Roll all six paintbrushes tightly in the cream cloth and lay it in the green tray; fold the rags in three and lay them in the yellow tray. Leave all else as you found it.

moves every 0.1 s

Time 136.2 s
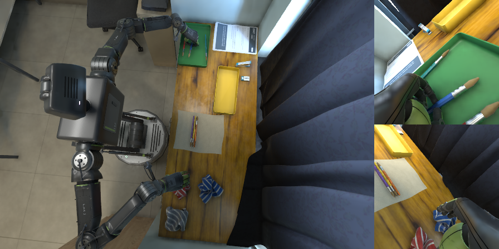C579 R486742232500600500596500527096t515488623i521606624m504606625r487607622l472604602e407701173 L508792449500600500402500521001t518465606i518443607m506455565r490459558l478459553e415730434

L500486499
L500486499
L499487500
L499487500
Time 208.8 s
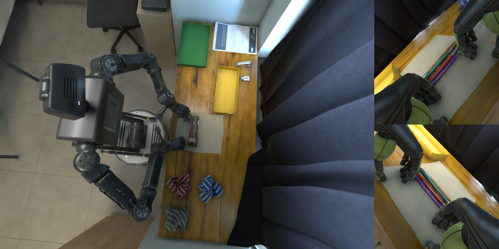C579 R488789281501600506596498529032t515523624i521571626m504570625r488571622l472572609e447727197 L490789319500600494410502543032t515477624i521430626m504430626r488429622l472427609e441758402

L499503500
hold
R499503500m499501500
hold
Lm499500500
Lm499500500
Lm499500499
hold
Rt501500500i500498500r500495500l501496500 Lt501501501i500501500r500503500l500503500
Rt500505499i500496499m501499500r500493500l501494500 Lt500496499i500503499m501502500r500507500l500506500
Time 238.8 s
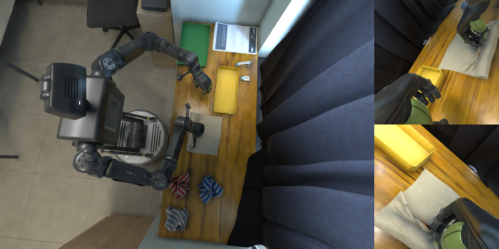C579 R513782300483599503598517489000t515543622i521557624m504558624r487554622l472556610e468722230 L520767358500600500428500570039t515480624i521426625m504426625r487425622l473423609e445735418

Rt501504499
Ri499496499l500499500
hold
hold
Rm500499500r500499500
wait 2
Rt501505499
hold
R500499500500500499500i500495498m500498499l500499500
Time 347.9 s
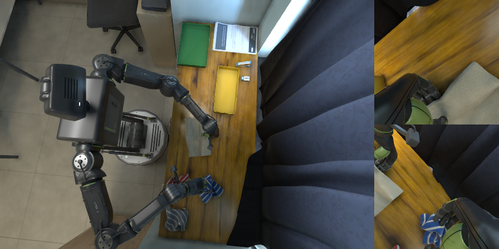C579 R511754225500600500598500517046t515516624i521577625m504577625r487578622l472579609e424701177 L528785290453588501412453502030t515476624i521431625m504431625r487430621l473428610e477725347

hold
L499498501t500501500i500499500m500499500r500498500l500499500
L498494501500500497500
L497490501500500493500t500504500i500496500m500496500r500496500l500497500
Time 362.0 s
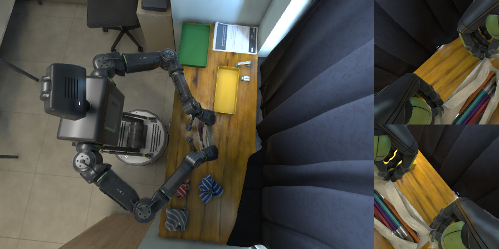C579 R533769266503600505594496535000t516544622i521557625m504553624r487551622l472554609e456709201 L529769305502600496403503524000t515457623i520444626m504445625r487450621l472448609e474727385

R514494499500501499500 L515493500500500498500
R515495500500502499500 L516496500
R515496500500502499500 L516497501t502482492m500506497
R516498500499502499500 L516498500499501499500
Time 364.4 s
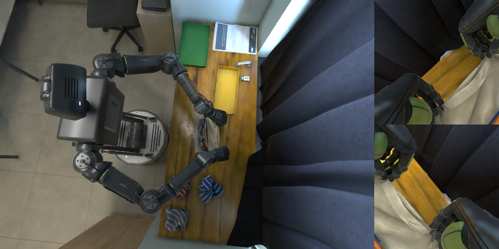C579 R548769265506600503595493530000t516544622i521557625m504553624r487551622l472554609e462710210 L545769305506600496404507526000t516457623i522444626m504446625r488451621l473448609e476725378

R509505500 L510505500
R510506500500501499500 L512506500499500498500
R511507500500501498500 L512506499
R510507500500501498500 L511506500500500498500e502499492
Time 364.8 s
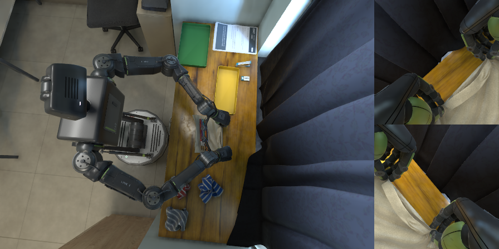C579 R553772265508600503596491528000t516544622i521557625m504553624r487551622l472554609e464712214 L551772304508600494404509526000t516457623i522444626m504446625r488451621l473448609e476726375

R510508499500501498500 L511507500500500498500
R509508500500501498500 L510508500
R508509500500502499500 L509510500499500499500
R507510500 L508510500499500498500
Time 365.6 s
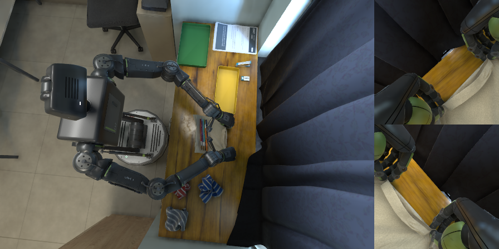C579 R560781265511599503596489525000t516544622i521557625m504553624r487551622l472554609e466718222 L559781304511599493404512527000t516457623i522444626m504446625r488451621l473448609e477729368

R505508500500501499500 L506510500
R504507500500501499500 L504508500499501499500
R502505500500501499500 L503505500
R501503500 L502503500
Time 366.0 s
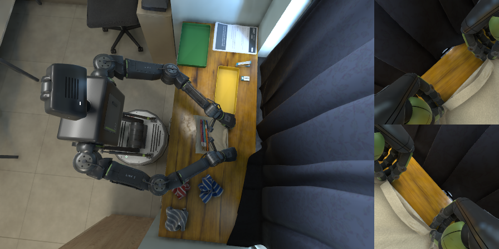C579 R563785265512599503596488524000t516544622i521557625m504553624r487551622l472554609e467720226 L562786304512599492405514528000t516457623i522444626m504446625r488451621l473448609e476730365

L500501500
R499499501
hold
L499498501
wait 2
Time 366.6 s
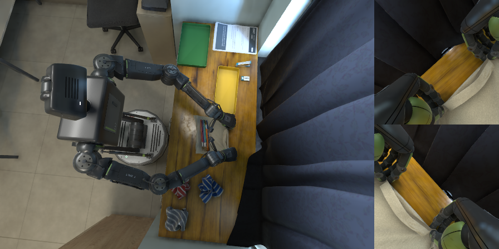C579 R563785265512599503596488523000t516544622i521557625m504553624r487551622l472554609e467720226 L562786304512599492405514528000t516457623i522444626m504446625r488451621l473448609e476731365

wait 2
Lt501488495i499509496m500504498r500499500l500499500
L499499500t500500499i499502498m500498499r500493500l499494500
L500499500t499507501i499497500m500495500r500490500l500492500
L500498500t499510501i499495500m501493500r500490500
L500498500t499512502i500492501m500493501r500492500l501493500
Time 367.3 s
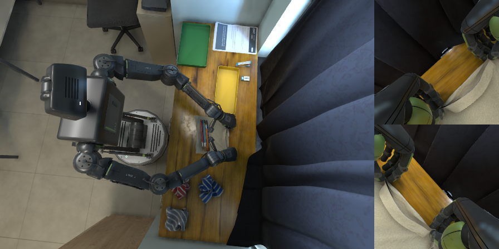C579 R563785265512599503596488523000t516544622i521557625m504553624r487551622l472554609e467720226 L563787304512599492405514528003t515461623i521443625m504443625r488443621l472442609e476730364

L500498500i500494500m500494500r500494500l500492500
L500498500t500504500
L500498500m500498500
hold
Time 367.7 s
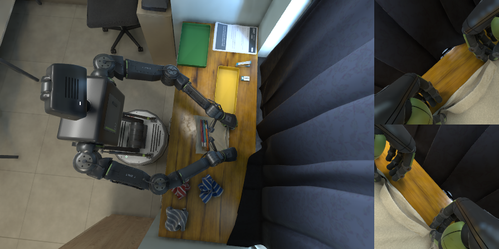C579 R563785265512599503596488523000t516544622i521557625m504553624r487551622l472554609e467720226 L563786303512599492405514527019t515470624i521436625m504436625r487436621l472434609e476730364

hold
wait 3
L498494500t500501500r500499500
L497489501i500499500m500499500l500499500
L495483501
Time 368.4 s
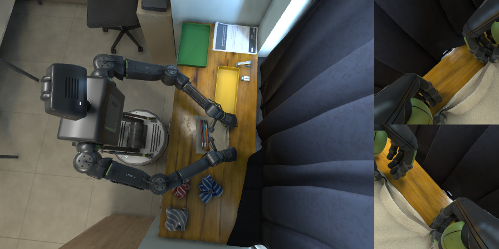C579 R563785264512599503596488523000t516544622i521557625m504553624r487551622l472554609e467720226 L563784303512599492405514528020t515471624i521436625m504435625r487435621l472433609e477729364

L492481501
L484480498
L476482496501501501500e501493515
L471486495501502502500
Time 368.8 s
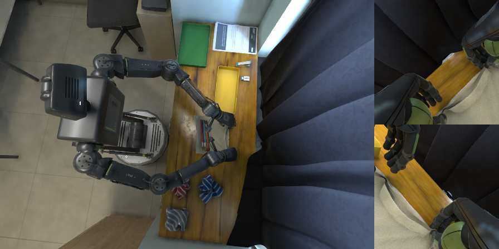C579 R563785265512599503596488523000t516544622i521557625m504553624r487551622l472554609e467720226 L557777302512599493405514528021t515471624i521435625m504435625r487435621l472433609e477727371

L469489495501502503500
L468492494501501503500
L468492493501501502500
L468495493501499502500
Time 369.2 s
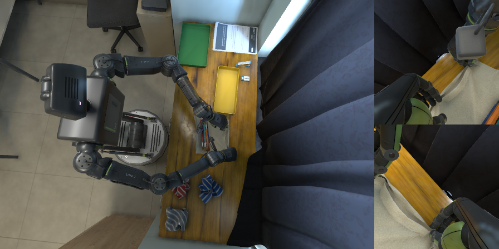C579 R563785265512599503596488523000t516544622i521557625m504553624r487551622l472554609e467720226 L544773300509599494405510530021t515471624i521435625m504435625r487435621l472433609e476727376

L468498492501497503500
L467500491501495503500
L468501490501495503500e500502495
L468502490502495502500
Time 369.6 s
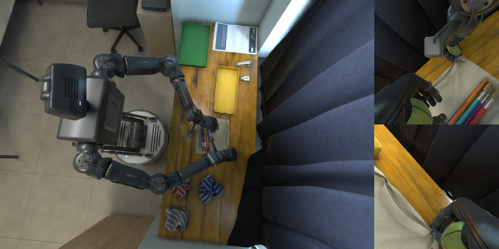C579 R563785265512599503596488523000t516544622i521557625m504553624r487551622l472554609e467720226 L531773297506600495403507525021t515471624i521435625m504435625r487435621l472433609e475729377

L469503490502495502500
L469507491501494503500
L472509492501494503500
L480514494501495501500
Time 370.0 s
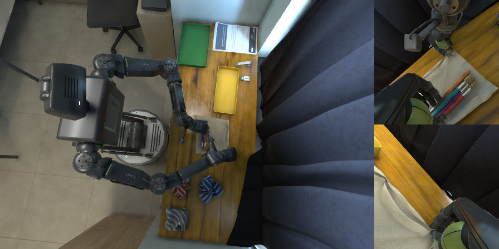C579 R563785265512599503596488523000t516544622i521557625m504553624r487551622l472554609e467720227 L517776292502600498401502516021t515471624i521435625m504435625r487435621l472433609e474733373

L488517496500497500500
L494516499500498500500
L497511500
L498505500
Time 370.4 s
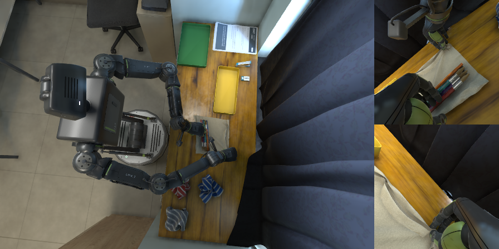C579 R563785265512599503596488523000t516544622i521557625m504553624r487551622l472554609e467720227 L514782291502600498401502512021t515471624i521435625m504435625r487435621l472433609e473737371

L499501500e502498499
L499499500500500500500
hold
hold
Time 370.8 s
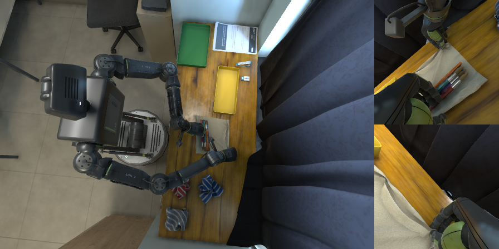C579 R563785264512599503596488523000t516544622i521557625m504553624r487551622l472554609e467721226 L514783291502600498401502512021t515471624i521435625m504435625r487435621l472433609e473736371

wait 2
L499500501
L499502501500499501500
L499504500
L499504500500499501500
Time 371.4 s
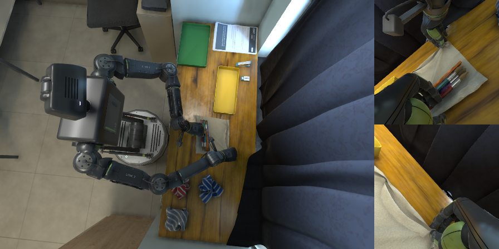C579 R563785264512599503596488523000t516544622i521557625m504553624r487551622l472554609e467721226 L514784291501600498401501512021t515471624i521435625m504435625r487435621l472433609e473737371

L499504500
L500505500500499500500
L499505501500499501500
L499504501500499501500
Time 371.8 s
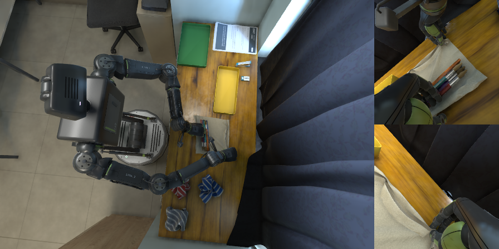C579 R563785264512599503596488523000t516544622i521557625m504553624r487551622l472554609e467721226 L514787291500600499401500510021t515471624i521435625m504435625r487435621l472433609e472738370

L499504500
L499504500500499500500
L499503501
hold
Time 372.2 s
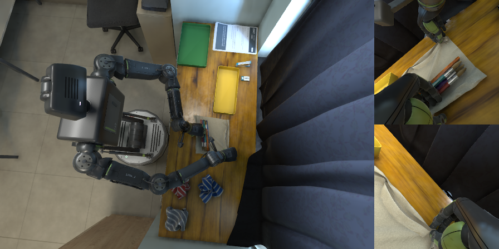C579 R563785264512599503596488523000t516544622i521557625m504553624r487551622l472554609e467721226 L514789291499600499400499509021t515471624i521435625m504435625r487435621l472433609e472739370

hold
hold
L500499500
hold
L499500500
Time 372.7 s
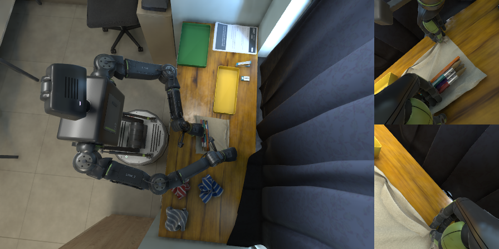C579 R563785264512599503596488523000t516544622i521557625m504553624r487551622l472554609e467721226 L514789291499600499400499509021t515471624i521435625m504435625r487435621l472433609e472739370

hold
L499501501
hold
Lm500500501
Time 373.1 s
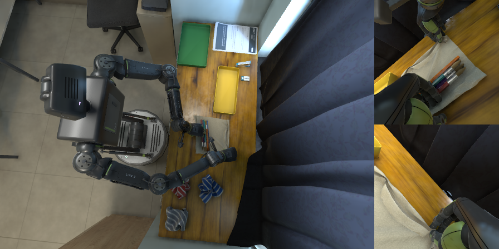C579 R563785264512599503596488523000t516544622i521557625m504553624r487551622l472554609e467721226 L514789291499600499400500509021t515471624i521435625m504435625r487435621l472433609e472739370

hold
Lm500499501
Lt500499500i500501500m500500501r500501500l500501500
Lt501496500m500501500r500506500l500506500
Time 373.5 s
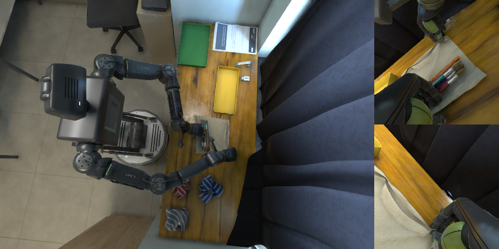C579 R563785264512599503596488523000t516544622i521557625m504553624r487551622l472554609e467721226 L514789291500600499400500509020t515471624i521435625m504436626r487435621l472433609e472739370

Lt501492498i500504499m500502499
L499501500t501490498i500505499m500503499r500505500l500505500
Lt501492498m500503499
hold
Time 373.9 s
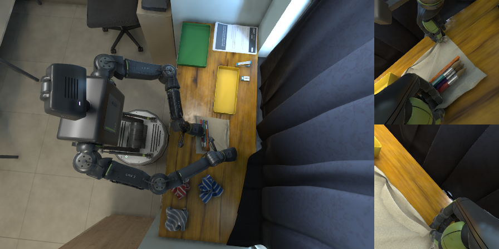C579 R563785265512599503596488523000t516544622i521557625m504553624r487551622l472554609e467721226 L514789291500600499400500509007t516462622i521439624m504440624r487441621l472439609e472739370

Lt500496499i500503499m500502500r500502500l501502500
Lt500496499i500504499
Lr500502500
Lt500497499m500501500r500502500l500502500
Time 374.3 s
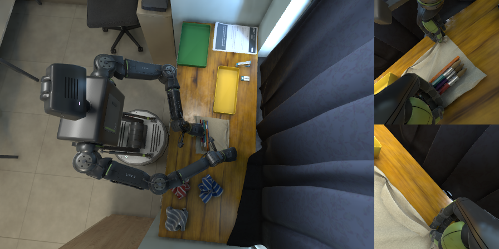C579 R563785265512599503596488523000t516544622i521557625m504553624r487551622l472554609e467721226 L514789291500600499400500509000t516458621i521443624m504442624r487443621l473441609e472739370

Li500502500
hold
Lt500499500r500501500
Li500501500m500500501l500501500
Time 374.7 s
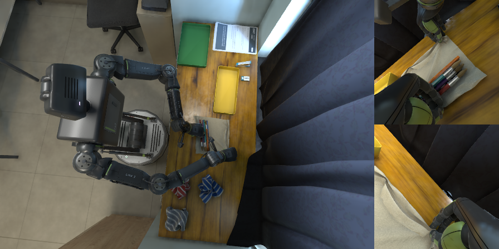C579 R563785264512599503596488523000t516544622i521557625m504553624r487551622l472554609e467721226 L514789291500600499400500509000t516457621i521444624m504443623r487445621l472442609e472739370

Lt500498500r500501500
Li500502500m500501501r500501500l500501500
Lm500501500r500502500l500501500
Lt500498499i500503499l500502500
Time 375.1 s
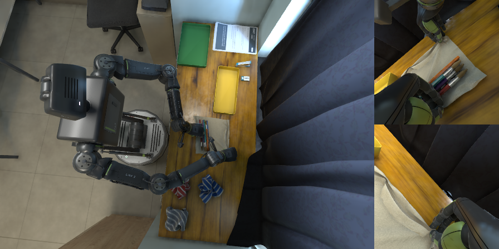C579 R563785264512599503596488523000t516544622i521557625m504553624r487551622l472554609e467721226 L514789291500600499400500509000t516456622i521445624m504445624r487446622l472444609e472739370

Lt500497499m500501500r500502500
hold
hold
hold
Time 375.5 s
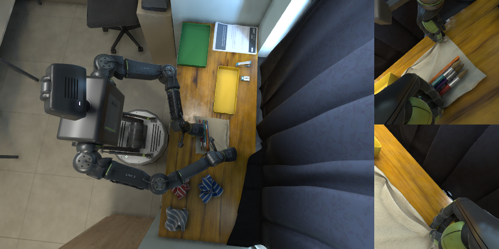C579 R563785265512599503596488523000t516544622i521557625m504553624r487551622l472554609e467721226 L514789291500600499400500509000t516456622i521446624m504446624r487447622l472445609e472739370

Lt501490496i499505498m500502499
L499500501t502488495i499507498m500503499
hold
Ll500501500
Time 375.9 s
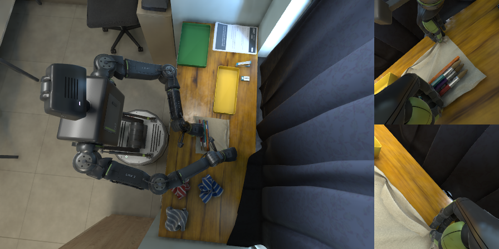C579 R563785264512599503596488523000t516544622i521557625m504553624r487551622l472554609e467721226 L514789291500600499400500509000t515454621i520446624m504446624r487447622l472445609e472739370

L499499501t502488495i500508497m500504499r500501500
hold
Ll500501500
Lr500501500
Li499509497m501504498
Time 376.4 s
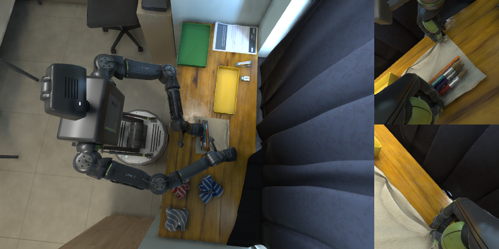C579 R563785265512599503596488523000t516544622i521557625m504553624r487551622l472554609e467721226 L514789291499600499400500509000t515453621i521446624m504446625r487449622l472447609e472739370

hold
hold
Lt502488495
Ll500501500
hold
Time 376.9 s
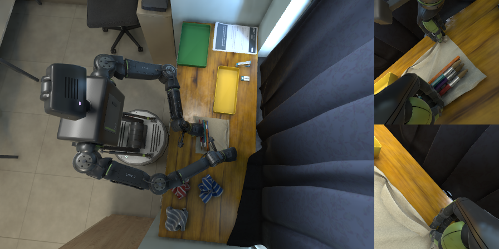C579 R563785265512599503596488523000t516544622i521557625m504553624r487551622l472554609e467721226 L514789291499600499400499509000t516453621i521446625m504446625r487449622l472447609e472739370

L499499500m500505498r500501500
L499497500499500499500
L500496500499500498500
L500495501499500497500
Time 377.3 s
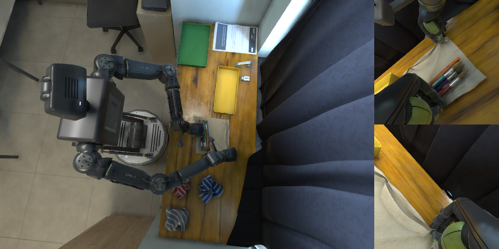C579 R563785264512599503596488523000t516544622i521557625m504553624r487551622l472554609e467721226 L514788291501600498400501509000t516453621i521446625m504447625r487450622l472448609e472739370

L500495500499500497500t502488495
L500495500500500497500
L500495500500500497500
L500495500499500497500i499510496
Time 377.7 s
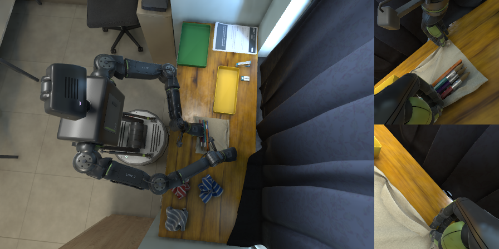C579 R563785265512599503596488523000t516544622i521557625m504553624r487551622l472554609e467721226 L514787291505600497401505509000t515453621i521445625m504446625r487450622l472448609e472739371

L500495501499500496500
L500496500500500496500
L501496500500500496500
L501496500500500497500
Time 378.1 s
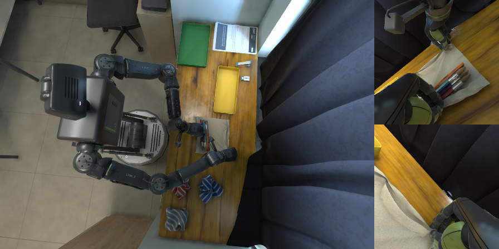C579 R563785265512599503596488523000t516544622i521557625m504553624r487551622l472554609e467721226 L515785291511599497401511509000t515453621i521445625m504446625r487450622l472448609e472739371

L500496501500500498500
L500497501500500498500
hold
hold
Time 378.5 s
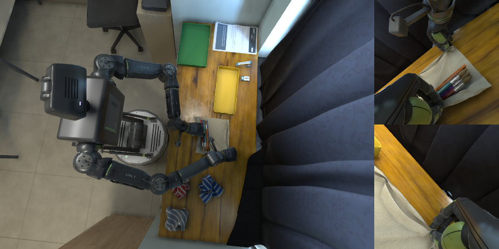C579 R563785264512599503596488523000t516544622i521557625m504553624r487551622l472554609e467721226 L516785291513599497401513509000t515453621i521445625m504446625r487450622l472448609e472739371

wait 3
L500498500
L502496500
L504495500500501500500
L505494500500502500500
